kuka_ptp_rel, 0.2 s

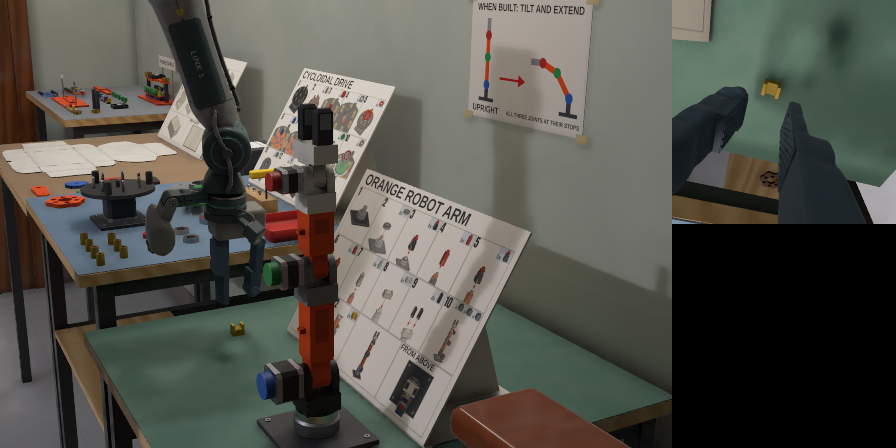R joints 3 64 99 16 18 -108, 561 -4 74, 0 9 -100, -100 0 0, 33. Torso joints 300. Base. Camera 122 -1259 567, 44 86 -27, 89 -45 0

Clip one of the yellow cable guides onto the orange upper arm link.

PTP_REL {A1 0.29, A2 1.73, A3 -1.17, A4 2.02, A5 -0.52, A6 -2.30}
